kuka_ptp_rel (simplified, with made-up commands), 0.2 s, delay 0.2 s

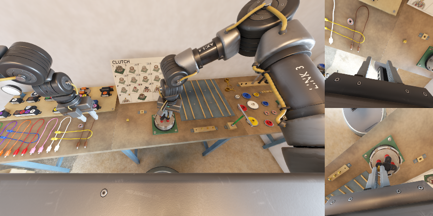R joints 108 1 -120 109 -57 8 -149, 441 -33 134, 0 1 -100, 26 96 1, 9. L joints 118 55 -120 135 -74 6 0, 385 345 194, 0 0 -100, 22 -98 0, 43. Torso joints 757. Base. Head 0 54. Camera 123 0 639, 58 0 -81, 0 -100 0

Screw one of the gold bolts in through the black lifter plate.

R: PTP_REL {A1 -0.47, A2 -0.03, A3 -0.28, A4 -0.18, A5 0.13, A6 -0.43, A7 -0.19}
R: GRIP(0.0)
